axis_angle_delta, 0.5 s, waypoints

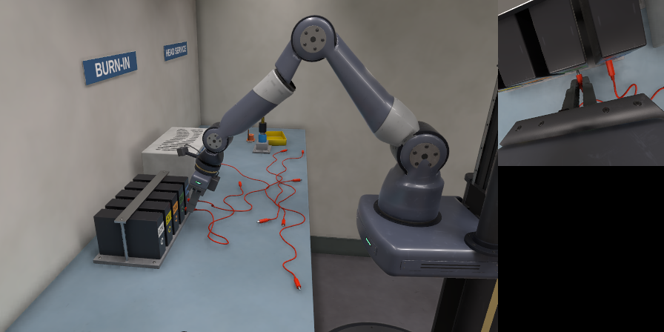R 635 -71 62, 36 -3 -93, -10 -100 0, 10. Camera 446 864 557, 3 -93 -37, -100 -3 1

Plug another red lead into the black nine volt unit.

position: 1.4 -0.1 0.1; rotation: -0.39 -0.92 0.06 0.2; gripper: 0.0
